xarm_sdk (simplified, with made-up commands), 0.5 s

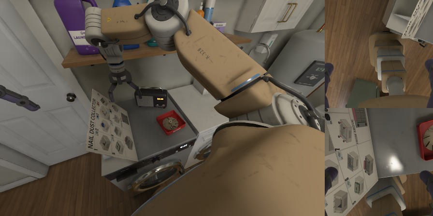R 500 -229 305, 0 0 -100, -55 -83 0, 118, tips 0 -67 146, 0 67 146. L 399 97 485, 0 0 -100, 0 -100 0, 126, tips 0 75 146, 0 -74 147. Base. Head -45 44. Camera 76 -57 646, 51 -51 -70, -71 -71 0
right.set_servo_cartesian([499.5, -228.8, 304.6, 179.9, 0.0, -33.7])
right.set_gripper_position(794)
right.move_thumb(0.0, -67.2, 145.9)
right.move_index(0.0, 67.1, 146.5)
left.set_servo_cartesian([398.7, 97.4, 485.5, -180.0, 0.1, 0.0])
left.set_gripper_position(850)
left.move_thumb(0.0, 74.6, 146.0)
left.move_index(0.0, -74.1, 146.5)
base.move(0.0, 0.0, 0.0)
head.move(-44.9, 44.0)

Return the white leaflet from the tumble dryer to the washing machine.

right.set_servo_cartesian([499.8, -228.4, 304.7, 180.0, 0.0, -33.7])
right.set_gripper_position(792)
right.move_thumb(0.0, -66.8, 146.3)
right.move_index(0.0, 67.2, 146.4)
left.set_servo_cartesian([398.9, 97.9, 485.4, -179.9, 0.2, 0.0])
base.move(53.0, 108.4, -1.4)
